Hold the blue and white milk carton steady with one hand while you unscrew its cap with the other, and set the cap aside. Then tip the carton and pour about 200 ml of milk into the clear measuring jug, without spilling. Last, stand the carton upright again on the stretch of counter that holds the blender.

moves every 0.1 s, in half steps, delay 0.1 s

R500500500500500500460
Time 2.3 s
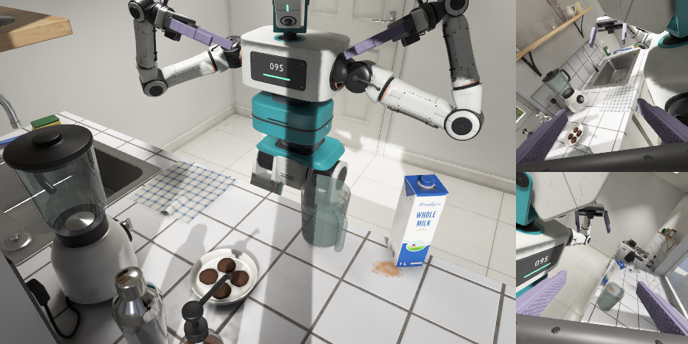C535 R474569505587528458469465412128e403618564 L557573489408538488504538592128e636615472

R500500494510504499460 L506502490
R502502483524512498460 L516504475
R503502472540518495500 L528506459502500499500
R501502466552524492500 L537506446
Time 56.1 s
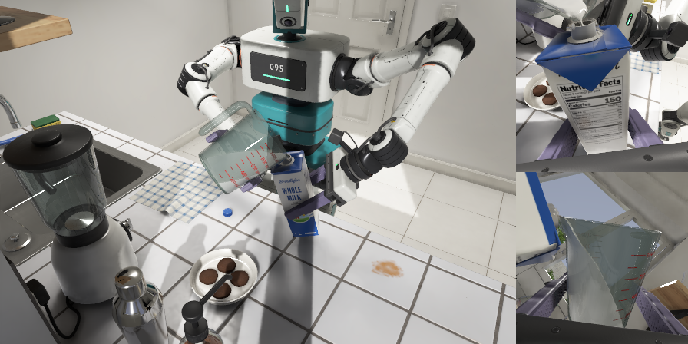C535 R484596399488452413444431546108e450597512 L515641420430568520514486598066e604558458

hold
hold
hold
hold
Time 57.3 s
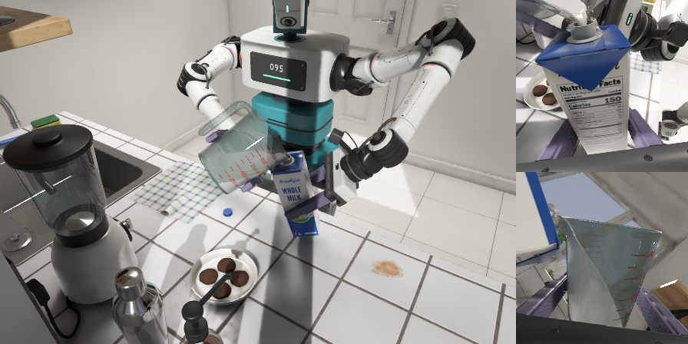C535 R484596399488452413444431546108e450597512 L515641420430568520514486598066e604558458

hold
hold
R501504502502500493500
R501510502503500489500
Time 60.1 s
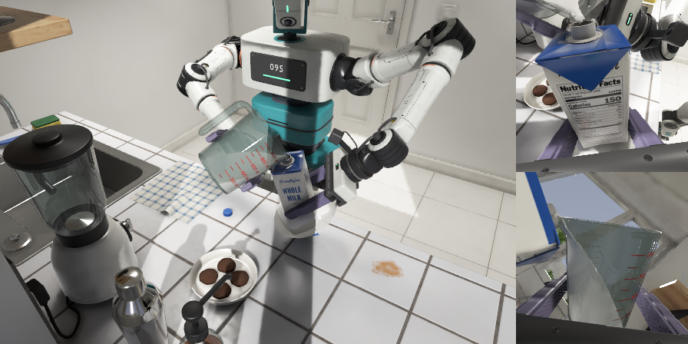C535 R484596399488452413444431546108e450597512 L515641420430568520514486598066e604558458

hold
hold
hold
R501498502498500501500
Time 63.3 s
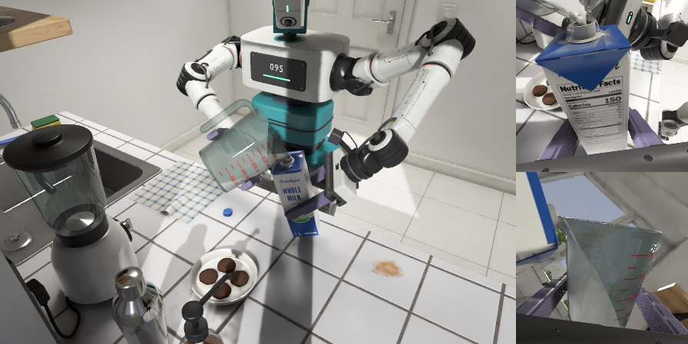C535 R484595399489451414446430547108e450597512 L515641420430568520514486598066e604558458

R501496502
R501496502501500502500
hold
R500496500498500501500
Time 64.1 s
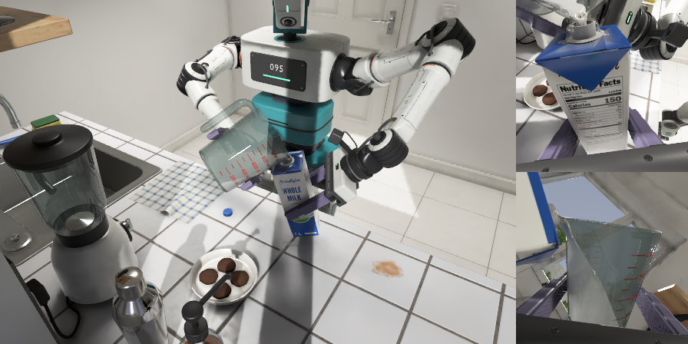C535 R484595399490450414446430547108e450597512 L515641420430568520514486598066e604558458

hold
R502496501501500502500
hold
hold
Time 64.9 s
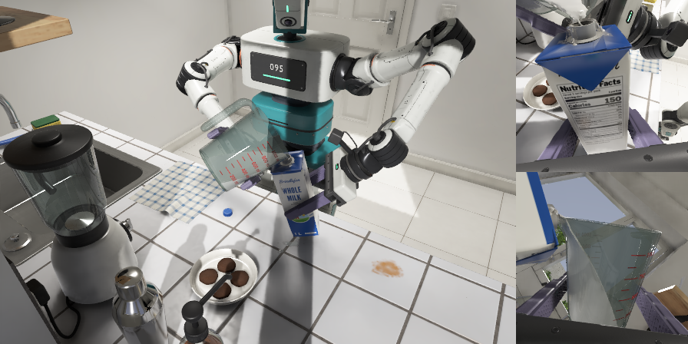C535 R484595399490450414447429547108e449596512 L515641420430568520514486598066e604558458

R501496502
R499498502
R498504501502500493500
R498510501505500488500
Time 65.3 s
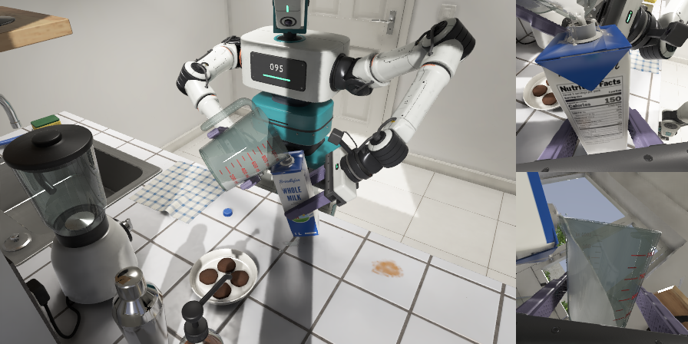C535 R484595399490450414447429547108e450597512 L515641420430568520514486598066e604558458

R500514500505500486500
R498514501505500486500
R498512501505500488500
R498510501503500489500
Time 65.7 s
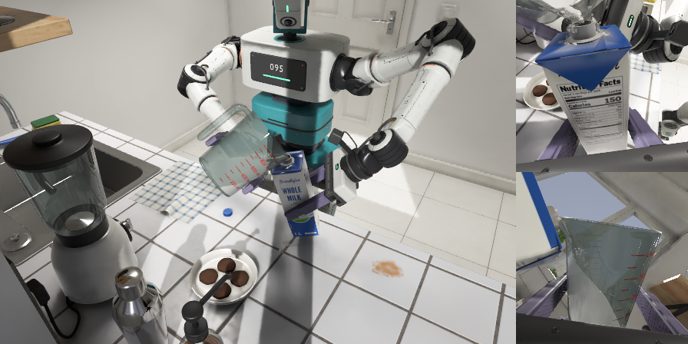C535 R484598399485455412440433544108e450599512 L515641420430568520514486598066e604558458

hold
hold
hold
hold
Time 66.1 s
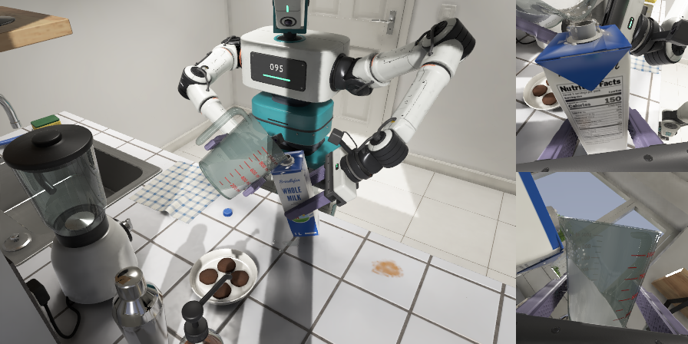C535 R483600398483457411437435543108e450600511 L515641420430568520514486598066e604558458

hold
hold
hold
hold
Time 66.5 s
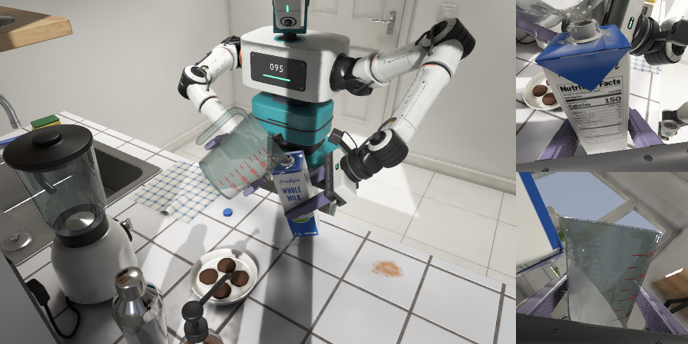C535 R483600398484457411437435543108e450600512 L515641420430568520514486598066e604558458

hold
hold
hold
hold
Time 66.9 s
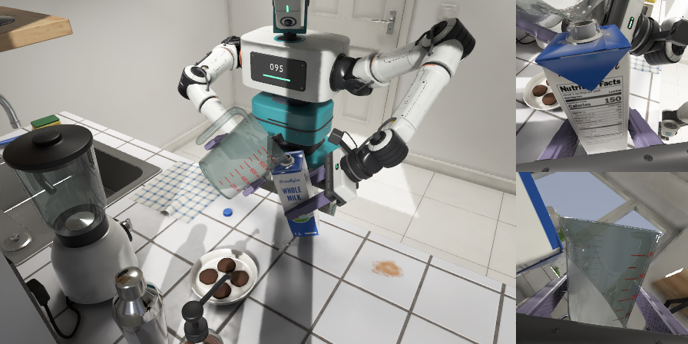C535 R483600398484457411437435543108e450600512 L515641420430568520514486598066e604558458

R494500500502500493500
R487500497505500486500 L502496499
R482502495507498481500 L506496492498498501500
R484504494511496478500e485490504 L512496484497494503500
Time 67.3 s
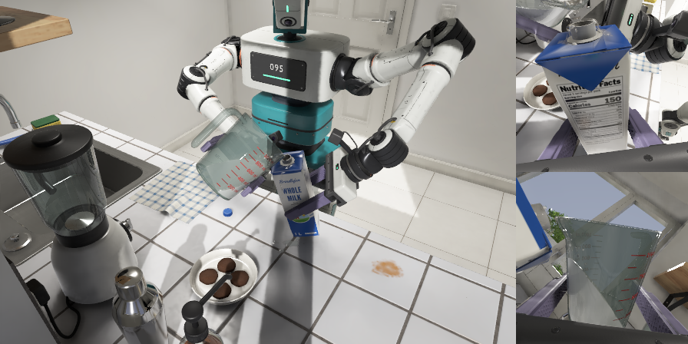C535 R482600398481459411434438542108e449600512 L515641420430568520514486598066e604558458

R497512503513490480500e477486508 L524496466495490505500e509500502
R511518511514482484500 L534498451494486508500e528520503
R526526518515474488500 L534498443494484508500
R535526522516472491500 L532496442494482508500
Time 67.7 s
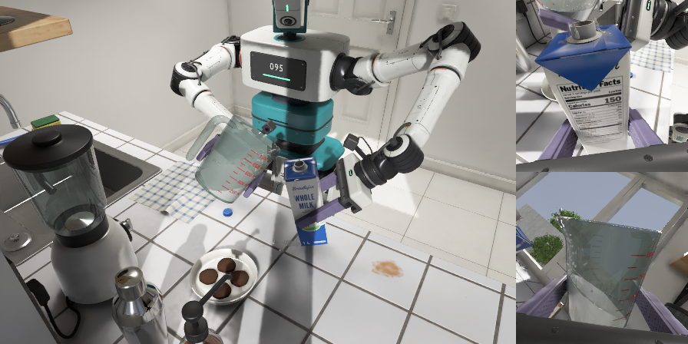C535 R482604399486473405421445528108e444597514 L521642411425565511505490599066e608561458

R538528525516470491500 L527498441494482508500
R540530524516470491500 L525498439494482510500
R542532524516470491500 L522500438494484510500
R546534523516470491500 L522500436492484508500
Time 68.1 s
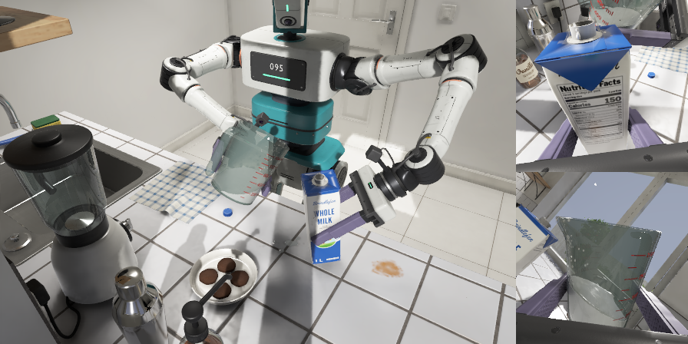C535 R490611404507486401414449501108e435595519 L527642398420560498493494600066e614567458

R546534523514468492500 L520500436492482508500
R546536525515468494500 L520498436494482508500
R548538524517470493500 L520498436494482508500
R552538523516470491500 L519498439494484508500
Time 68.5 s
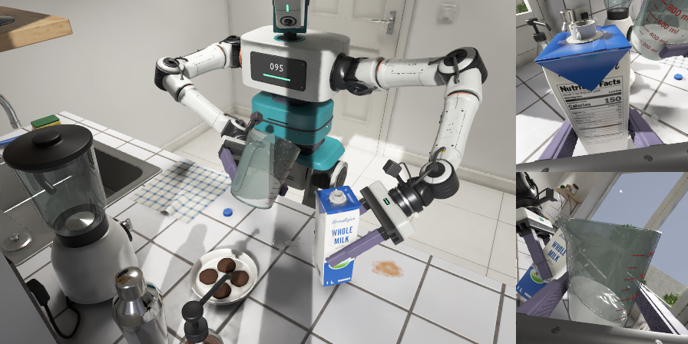C535 R501620409530497405414455474108e430596522 L531643383418555485480498598066e615573456

R552538523516470491500 L514498455494488508500
R552538523516470491500 L507498473497492505500
R554538523516470491500 L503496489499496502500
R554540523516470491500
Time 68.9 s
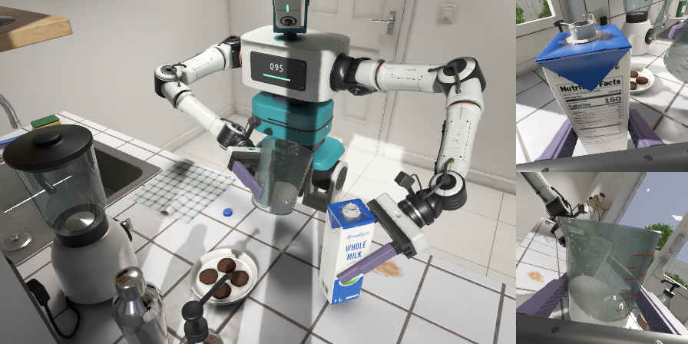C535 R511628413549506413419465452108e428602524 L534644375417550477473500596066e615578454

R556542522516470491500
R555542520514470492500
R555544518514470492500
R554546516516470491500
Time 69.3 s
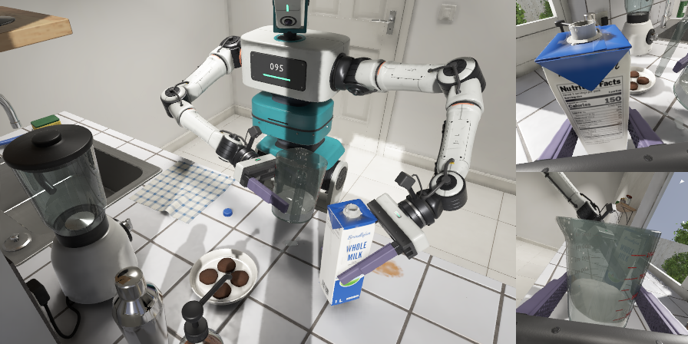C535 R523637417568512428432477431108e431620525 L534643374417550476472500596066e615578454

R559544517516470491500
R559544517516472491500
R558546515516472491500
R554546514514474492500
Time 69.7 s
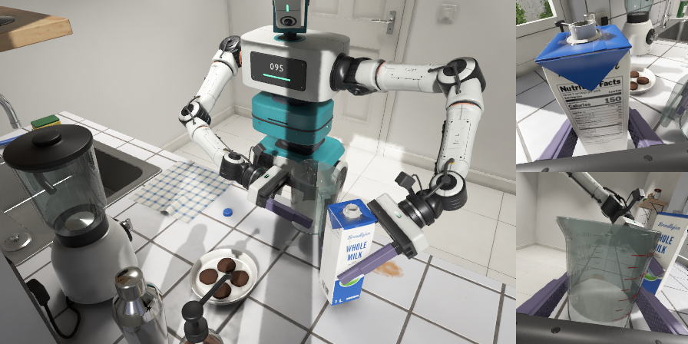C535 R537650421585516450451493413108e445634523 L534643374417550476472500596066e615578454

R536542511509482495500
R517536508504492499500
R505526505
R501516502
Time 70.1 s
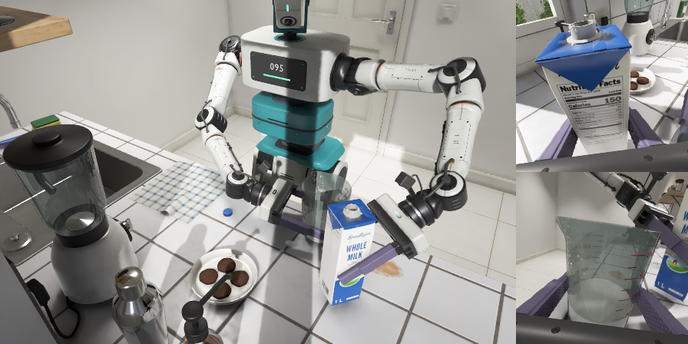C535 R544659423591515461461500408108e458636519 L534643374417550476472500596066e615578454

R500506500
hold
hold
R499498502500498500500
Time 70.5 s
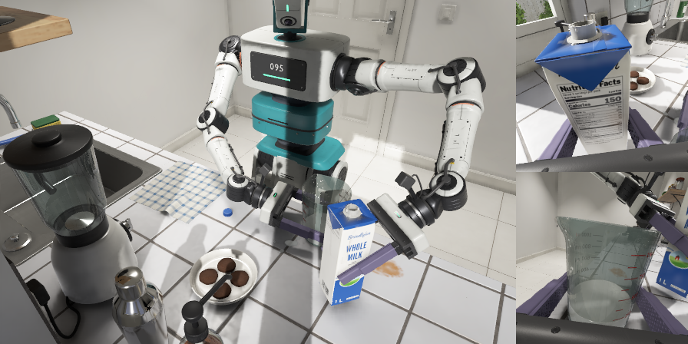C535 R544660422591516461461500408108e459637519 L534643374417550476472500596066e615578454

hold
hold
R500498500500500500520
hold
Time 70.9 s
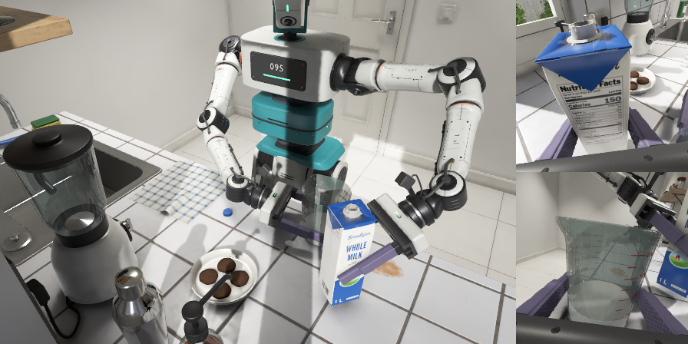C535 R544661423591516462462500408108e460637519 L534644374417550476472500596066e615578454

hold
R501500502
hold
hold
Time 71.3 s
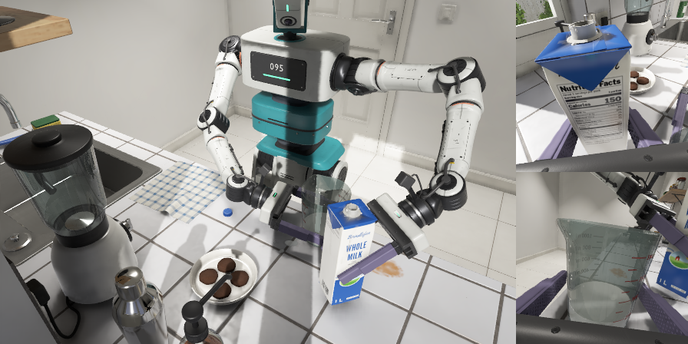C535 R544660422591516462462500408128e460636519 L534643374417550476472500596066e615578454

R499500502
R491500505
R482498509
R464494514
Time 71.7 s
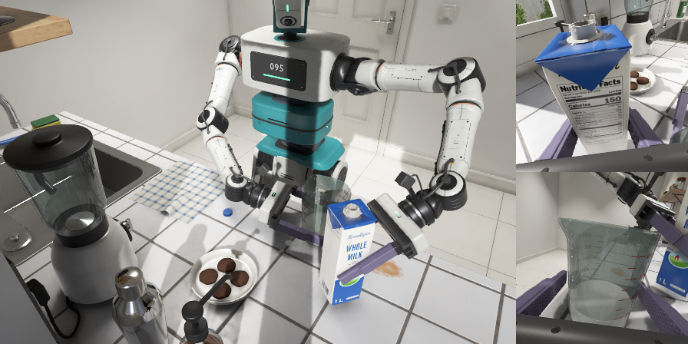C535 R543660423591516462462500408128e459637519 L534643374417550476472500596066e615578454

R450492520
R438488525501500504500 L500502500
R435482528505500509500 L500508500
R433474529506500515500 L501514502
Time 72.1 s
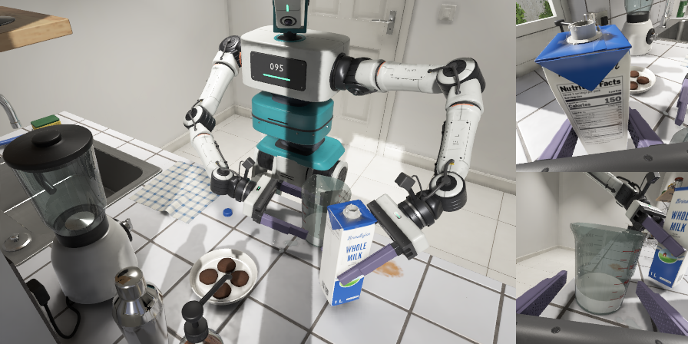C535 R531658428591518462461500408128e448638523 L534644374417550476472500596066e615579454

R435470528510500520500 L501518502
R439466527511502526500 L501516502
R446466523512502528500 L500512500
R457472518511502524500 L501506502
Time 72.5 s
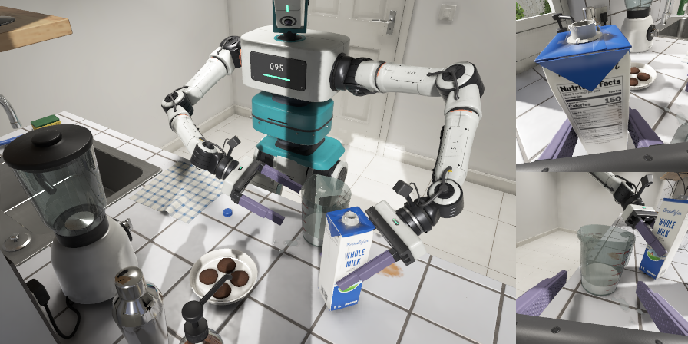C535 R519653433586533462460500408128e431626527 L534648374417550476472500596066e615581453

R470480512507500517500 L501502502
R484488509505500509500
hold
hold
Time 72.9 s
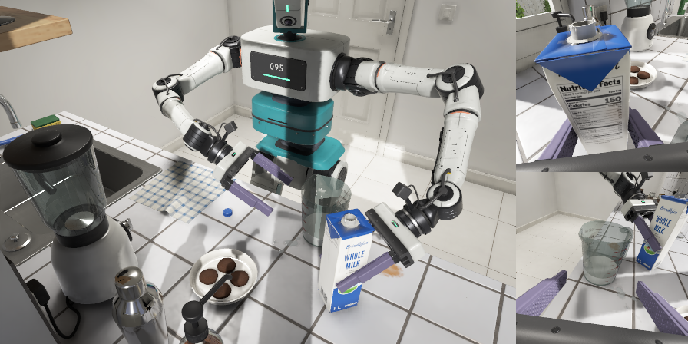C535 R512648436580547464459500409128e425614528 L534650374417550476472500596066e615582453

hold
hold
R500500500
hold
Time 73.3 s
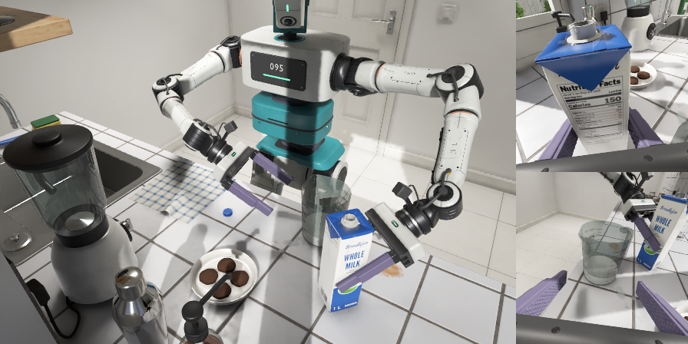C535 R512648436581547464459500409128e425613528 L534649374417550476472500596066e615582453

R500500500
hold
hold
L500500500500500500534
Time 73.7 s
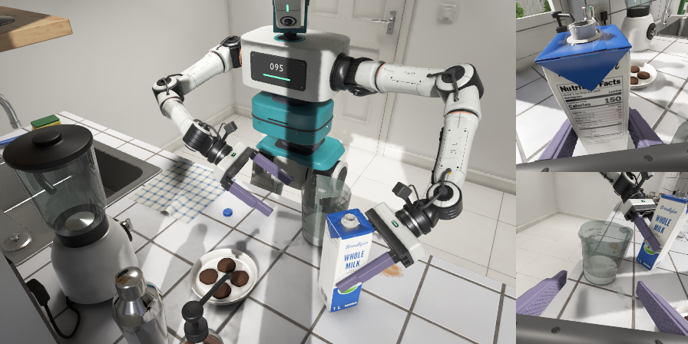C535 R512648436581547464459500409128e425614528 L534649374417550476472500596066e615582453

hold
hold
hold
hold
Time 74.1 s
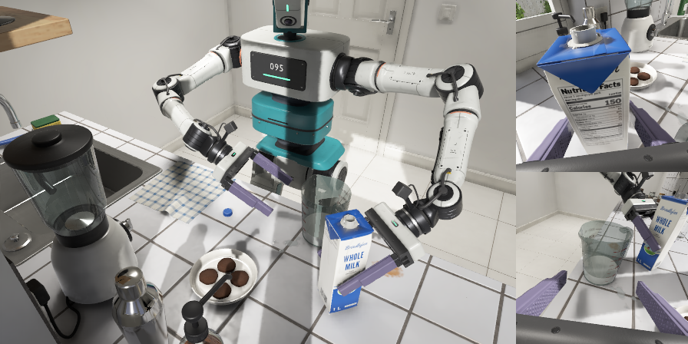C535 R512648436581547464459500409128e425614528 L533649374417550476472500596096e614582453

hold
hold
hold
L509496504
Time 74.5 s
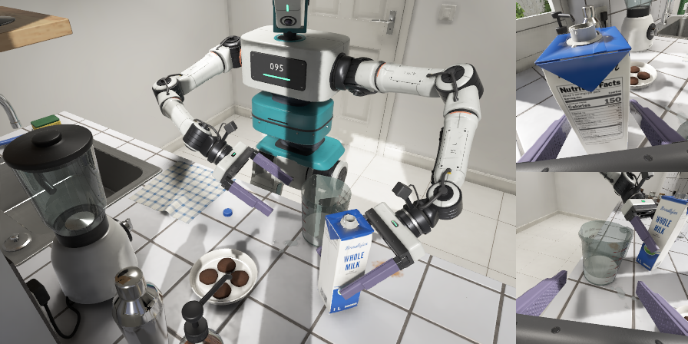C535 R512648436581547464459500409128e425614528 L534649374417550476472500596100e614582453

L523488508
L541474512e527486522
L554462514e536482532
L561452517500500500500e544484540
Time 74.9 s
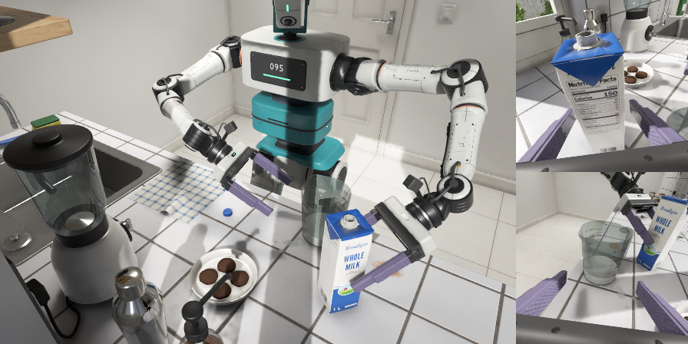C535 R512648436581547464459500409128e425614528 L540645376417550476472500596100e618580455

L565444519e542482540
L559446519
L545456514
L527472509
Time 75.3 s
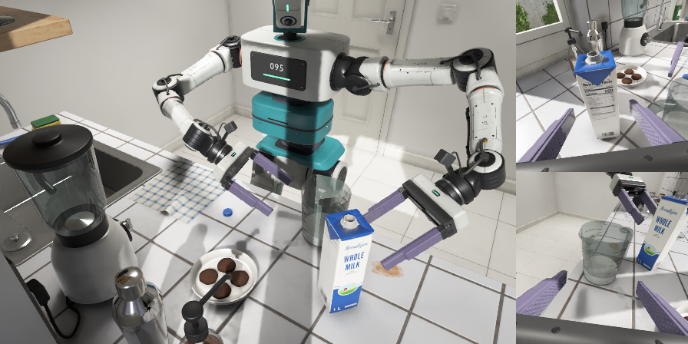C535 R512648436581547464459500409128e425614528 L553634380417550476472500596100e627577464

L511488503
hold
hold
hold
